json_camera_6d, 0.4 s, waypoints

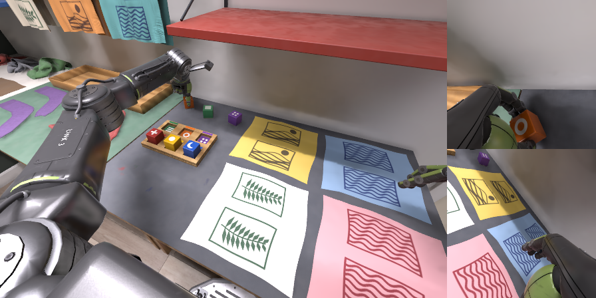R 371 111 315, 0 71 70, 0 -70 71, 96, tips 15 -12 123, 21 106 124, 4 106 125, -13 107 122, -28 104 102. L -156 -215 776, 0 70 71, 27 69 -67, 35, tips 15 -20 124, 24 -70 125, 6 -70 125, -10 -40 59, -21 -40 53. Base. Head 25 45. Camera 431, 0 -71 -71
{"right": {"position": [0.371, 0.111, 0.315], "rotation": [-1.000, -0.002, -0.002, 0.000, -0.705, 0.710], "gripper": 0.096, "thumb": [0.015, -0.012, 0.123], "index": [0.021, 0.106, 0.124], "middle": [0.004, 0.106, 0.125], "ring": [-0.013, 0.107, 0.122], "little": [-0.028, 0.104, 0.102]}, "left": {"position": [-0.156, -0.215, 0.776], "rotation": [0.963, -0.191, 0.188, 0.268, 0.688, -0.674], "gripper": 0.035, "thumb": [0.015, -0.020, 0.124], "index": [0.024, -0.070, 0.125], "middle": [0.006, -0.070, 0.125], "ring": [-0.010, -0.040, 0.059], "little": [-0.021, -0.040, 0.053]}, "base": [0.000, 0.000, 0.000], "head": [0.437, 0.786]}

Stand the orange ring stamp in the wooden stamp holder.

{"right": {"position": [0.371, 0.111, 0.315], "rotation": [-1.000, -0.002, -0.002, 0.000, -0.704, 0.710], "gripper": 0.096, "thumb": [0.015, -0.012, 0.123], "index": [0.021, 0.106, 0.124], "middle": [0.004, 0.106, 0.125], "ring": [-0.013, 0.107, 0.122], "little": [-0.028, 0.104, 0.102]}, "left": {"position": [-0.156, -0.222, 0.756], "rotation": [0.965, -0.192, 0.181, 0.264, 0.687, -0.677], "gripper": 0.020, "thumb": [0.016, -0.037, 0.120], "index": [0.023, -0.061, 0.123], "middle": [0.006, -0.062, 0.123], "ring": [-0.010, -0.040, 0.058], "little": [-0.021, -0.041, 0.051]}, "base": [0.000, 0.000, 0.000], "head": [0.437, 0.787]}
